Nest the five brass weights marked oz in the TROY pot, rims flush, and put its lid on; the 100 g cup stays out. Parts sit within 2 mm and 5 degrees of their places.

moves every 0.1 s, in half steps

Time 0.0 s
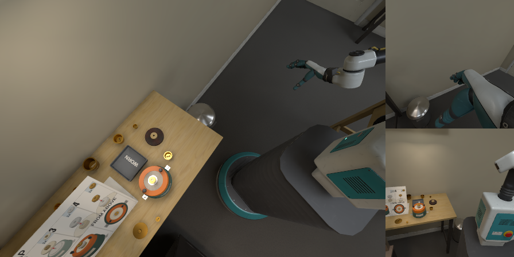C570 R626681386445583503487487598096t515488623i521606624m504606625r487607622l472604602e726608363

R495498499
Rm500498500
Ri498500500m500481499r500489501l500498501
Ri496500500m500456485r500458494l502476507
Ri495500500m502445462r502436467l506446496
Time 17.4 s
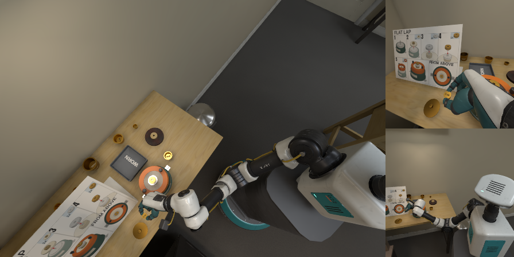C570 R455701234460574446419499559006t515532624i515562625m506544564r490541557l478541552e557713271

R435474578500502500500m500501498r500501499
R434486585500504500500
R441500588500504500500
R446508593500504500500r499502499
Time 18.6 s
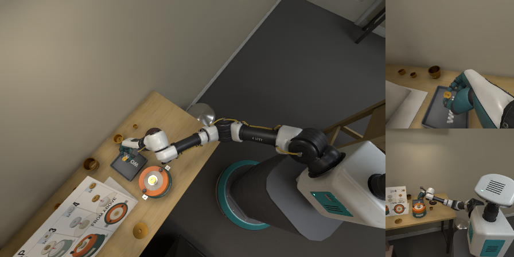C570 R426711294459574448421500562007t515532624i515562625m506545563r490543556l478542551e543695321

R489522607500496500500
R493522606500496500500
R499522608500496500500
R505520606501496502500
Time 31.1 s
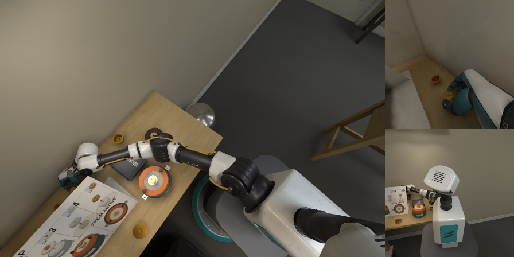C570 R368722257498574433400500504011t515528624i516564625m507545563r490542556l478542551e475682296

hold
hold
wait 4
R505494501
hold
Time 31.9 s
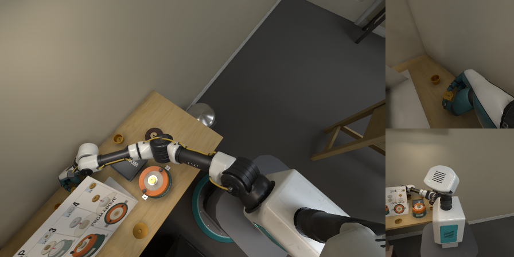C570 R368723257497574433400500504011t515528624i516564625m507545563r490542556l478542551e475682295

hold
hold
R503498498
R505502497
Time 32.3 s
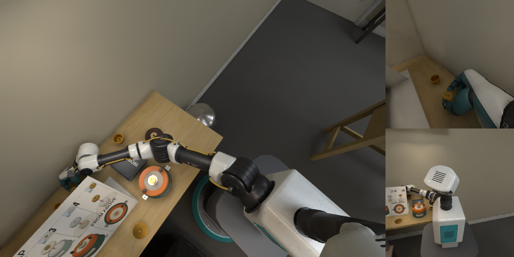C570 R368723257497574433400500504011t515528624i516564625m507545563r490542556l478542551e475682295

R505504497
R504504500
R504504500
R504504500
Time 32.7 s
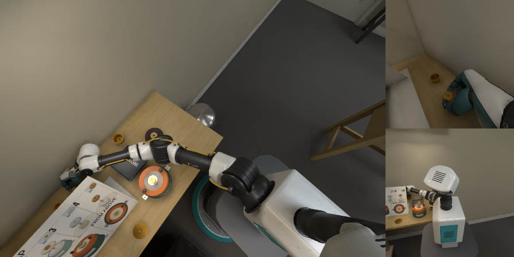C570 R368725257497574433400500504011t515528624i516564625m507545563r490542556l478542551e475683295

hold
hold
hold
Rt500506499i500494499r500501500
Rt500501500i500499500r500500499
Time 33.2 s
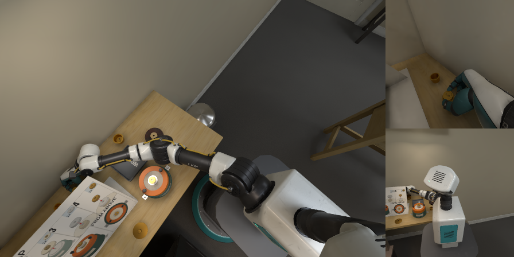C570 R368725257497574433400500504012t515528624i515564626m507545563r490542556l478542551e475683294

Rt500498500i500502500r500499500
Rt500496500i500504500r500499500
Rt500490500i500511500m500500502r500499502l500499501
Rt500490500i500511500m500500506r500499503l501497503
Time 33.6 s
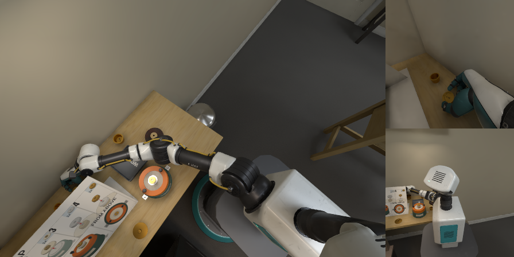C570 R368725257497574433400500504023t515521624i515572626m507545564r490541557l478541551e475683294

Rt500494500i500507499r500499507l500499504
Rm499500506l500499503
Rm499499505l500500502
Rm500499505r500500502l500500503
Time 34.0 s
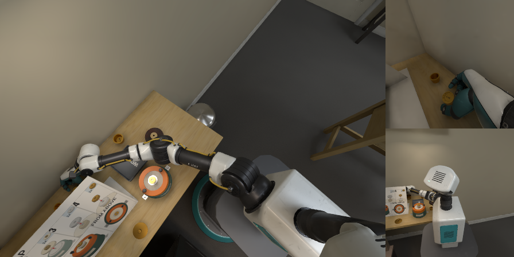C570 R368725257497574433400500504028t515517624i515576625m506544572r490540563l478540555e475683294

Rr500500502
Rr500500502l500500502
Rr500500502l501500502
hold
R506498499503500501500
R506502499504500500500l500499501
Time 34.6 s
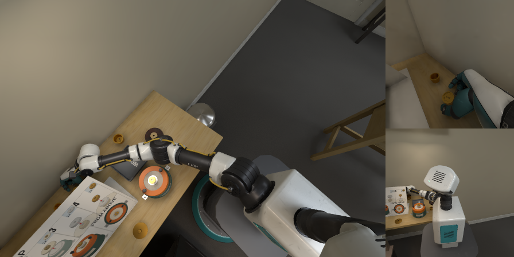C570 R368725257497575433400500504028t515517624i515576625m507544574r490540566l479540559e475684294

R504504500507502500500
R505506501507502500500
R507506500507500500500
hold
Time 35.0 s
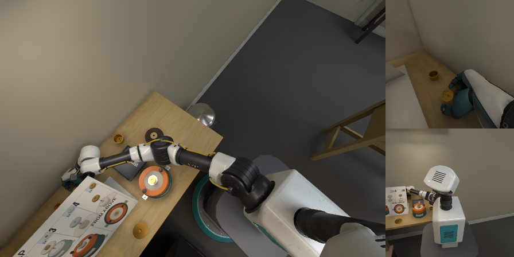C570 R368728257497578437400500504028t515517624i515576625m507544574r490540566l478539560e475685294

R504496500500500500500
hold
hold
hold
Rt500511500i500489500
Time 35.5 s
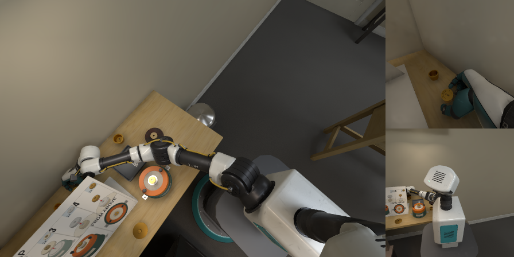C570 R368728257497578437400500504028t515518624i515576625m507544574r490540566l478539560e475685294

Rt500504500i500498500
Rt501508499i501494499m500500498r500501498l501501498
Rt500504500i500501500m499500500r500501500l501500500
Rt500503500i499502500m500500501
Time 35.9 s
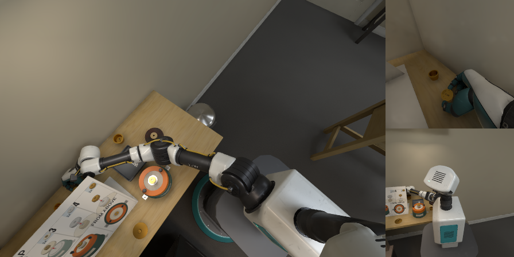C570 R368728257497578437400500504018t515525624i516571625m506544573r490541565l479539559e475685294

Rt500501500i500499500m500500501r500500501
Rt501505498i501493499m500500498r500500498l500500498
Rt501510497i501488498m500500497r500500497
R504494500m500500497l501500497
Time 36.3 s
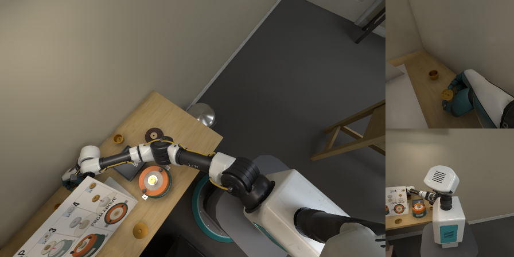C570 R368728257497578437400500504016t515526624i515570625m506544572r490541564l479539558e475685294

R504488500t501511498i501489498m500500497r500500497l501501497
R511480503500496500500m500500497r500500497
R518472508500490500500t501511498m500500497l500500498
R527460507501482502500m500500497r500500497l500500498
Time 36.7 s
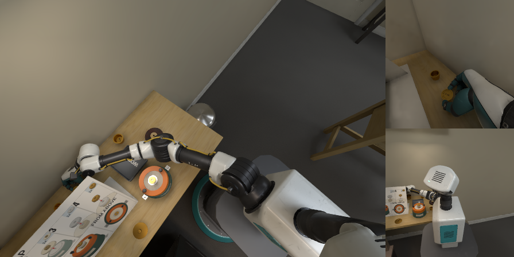C570 R370725258500578437400500500015t515527624i515570625m506544568r490540561l479540555e476683296

R531448501500474500500
R529430494500472500500i501489497m500500497r500501497l500501498
R523410488500474500500
R515396486m500500497r500501498l500501498
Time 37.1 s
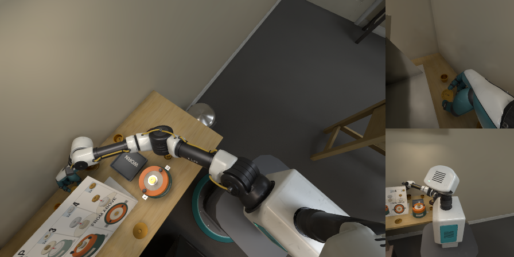C570 R375710257512578439402500481015t515526624i515569625m506544565r490541558l479541552e475676302

R503392485500500500500
R492402486500514500500
R486416485498524501500m500501499r499501499l500501499
R489434486498528501500
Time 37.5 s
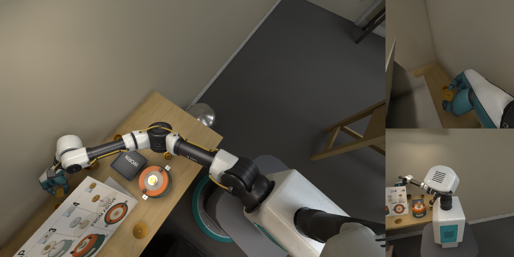C570 R372691254504578437400500493016t515526624i515569625m506544563r490542556l478542551e473670303

R498450485500526500500
R505460481500526500500
R509468476500526500500
R512474477500522500500
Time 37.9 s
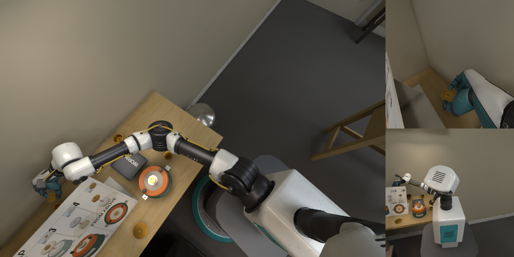C570 R372684250493578438401500512016t515526624i515569625m506545563r490542556l478542551e474670305

R512482481500520500500
R511488487498516501500
R509492492498510501500
R508494498
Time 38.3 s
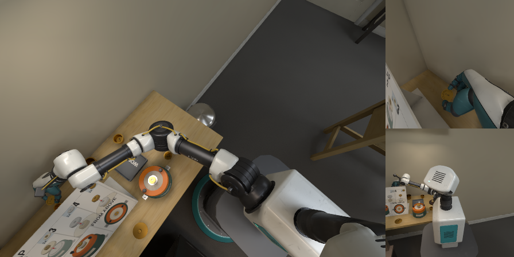C570 R373683247486578439402500521016t515526624i515569625m506545563r490542556l478542551e475671305

hold
hold
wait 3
R503498501
hold
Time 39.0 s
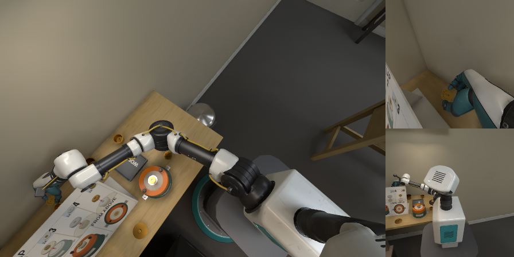C570 R373683247486578439402500521016t515526624i515569625m506545563r490542556l478542551e475671306

hold
hold
B496500499
B485499495
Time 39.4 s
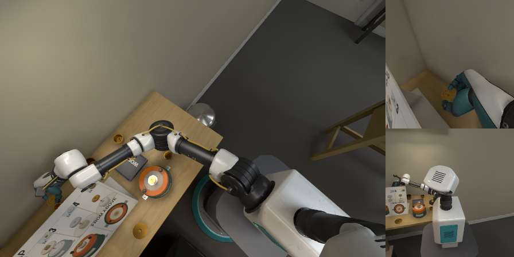C570 R374684248486578439402500521016t515526624i515569625m506545563r490542556l478542551e476671306

B470499489
B457499484
B447499481
B444499480
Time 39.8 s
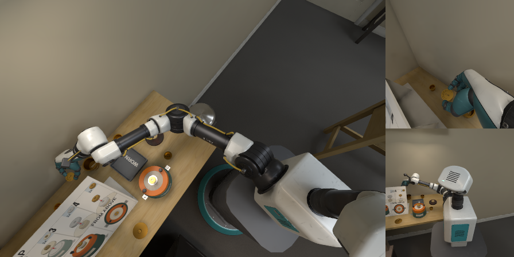C570 R389683273483578439403500526016t515526624i515569625m506545563r490542556l478542551e491669324

B447499481
B455499484
B467499488
B485499494
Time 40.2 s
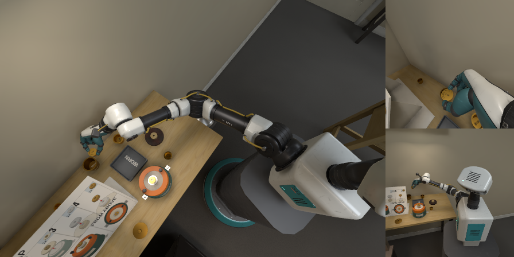C570 R404682294480577440405499530016t515526624i515569625m506545563r490542556l478542551e508671340

hold
hold
hold
hold
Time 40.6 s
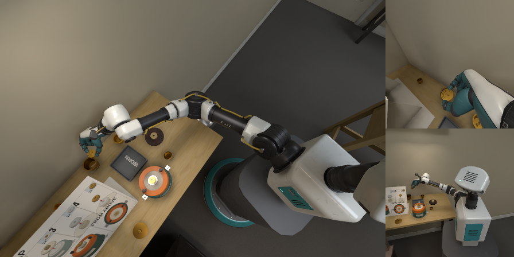C570 R402683292481578440405500530016t515526624i515569625m506545563r490542556l478542551e509672341

hold
hold
hold
hold
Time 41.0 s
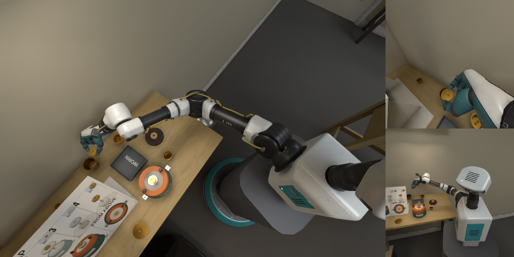C570 R403683293481578440405500530016t515526624i515569625m506545563r490542556l478542551e509671341

hold
hold
R506498499500502500500
R508500498500506500500
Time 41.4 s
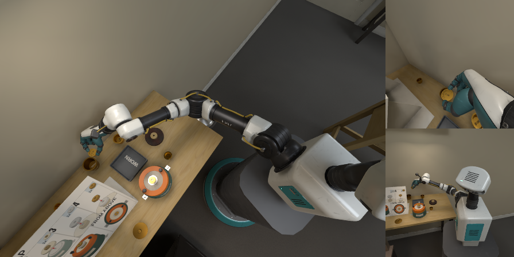C570 R403683293480578440405500531016t515526624i515569625m506545563r490542556l478542551e509671341

R510506494500510500500
R513512490500514500500
R519520489500520500500
R525526487500524500500
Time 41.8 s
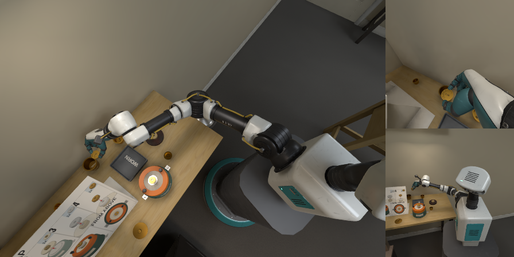C570 R405687291473578443409500542016t515526624i515569625m506545563r490542556l478542551e511673342

R532530488500528500500
R540532488500530500500
R546534491500532500500
R554538496500534500500
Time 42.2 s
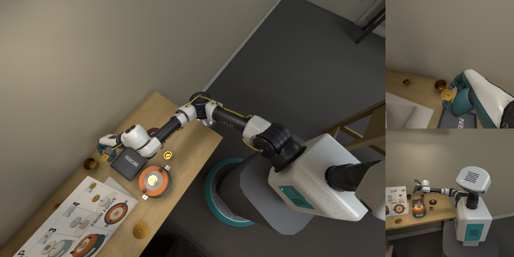C570 R412695289461578450421500562016t515526624i515569625m506545563r490542556l478542551e515679343

R563540500500534500500
R569542503500534500500
R577540508500534500500
R583540511500534500500
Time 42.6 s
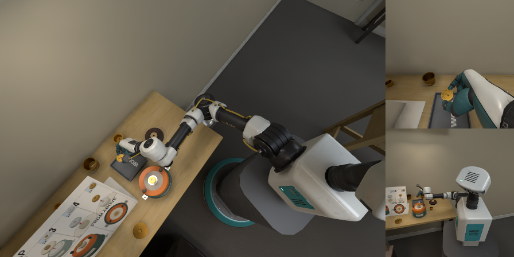C570 R427704291449577462439499579016t515526624i515569625m506545563r490542556l478542551e521685345

R588538515502536499500
R593536519501534497500
R597534522499532498500
R598530524499530498500
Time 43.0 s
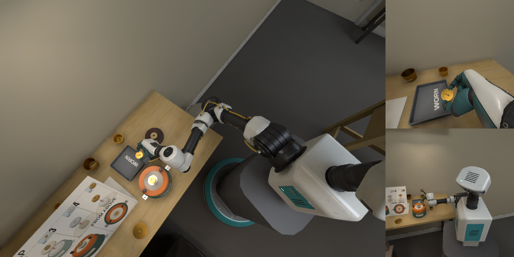C570 R446712296441577474460500592016t515526624i515569625m506545563r490542556l478542551e530693346

R598526516501522497500
R601522505502514499500
R601518498
R597516499501500497500
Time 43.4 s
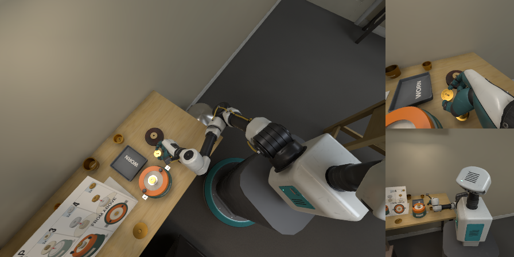C570 R466716298439577480468500595016t515526624i515569625m506545563r490542556l478542551e545704345

R574516500501496497500
R548516499
R523514496
R509508495
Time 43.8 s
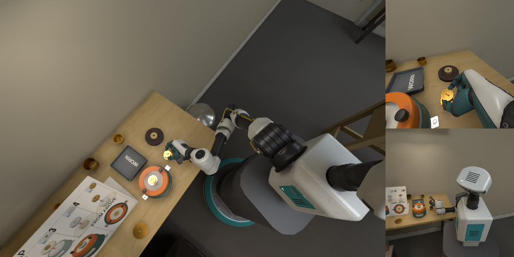C570 R475720298440578479467500594016t515526624i515569625m506545563r490542556l478542551e557708345

hold
R501500497
hold
hold
hold
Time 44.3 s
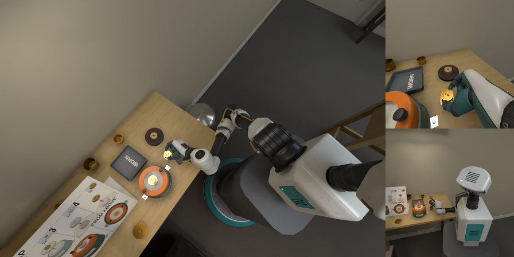C570 R475720299441578479467500594016t515526624i515569625m506545563r490542556l478542551e558708345

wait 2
R499498494
R498498492
R500498493
hold
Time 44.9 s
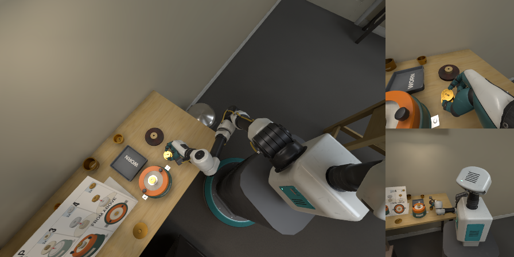C570 R475720298441578479467500594016t515526624i515569625m506545563r490542556l478542551e558709343

hold
R502498496499500503500
R504500495
R506504494499500503500
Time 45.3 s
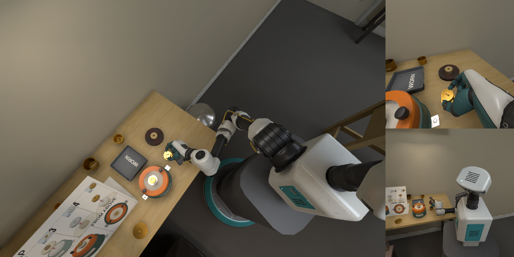C570 R475721298440577479467500594016t515526624i515569625m506545563r490542556l478542551e559710343

R503506494
R501508497
R501510497
R501508497
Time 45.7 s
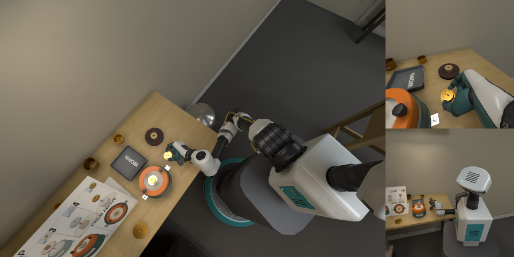C570 R475723298439577479467500594016t515526624i515569625m506545563r490542556l478542551e562711341

R502506496
R501502497
hold
hold
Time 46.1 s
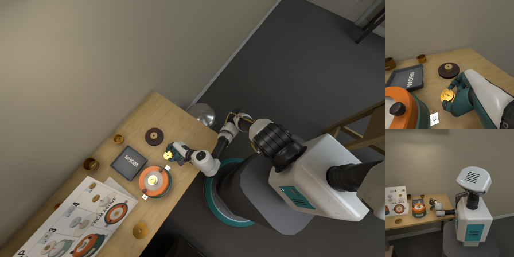C570 R475724298439576479467500594016t515526624i515569625m506545563r490542556l478542551e563712341

hold
R500500496t500509498i501492499r500501500
Rt500503500i500497500
Rt500499500i500501500r500499500
R501502497t501497500i500503500r500499500
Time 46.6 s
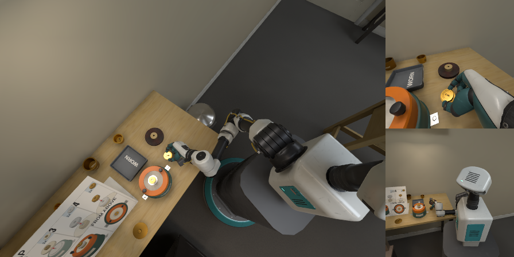C570 R475724298439576479467500594018t514525625i515570625m506545563r490543556l478542551e563712340

Rt501495500i500505500
Rt501487500i500513501m500499505r500499504l500498504
R501500497495496508500t500490500m500498507l500499503
R503500498494494517500i500505500m500498508r500499507l501498506
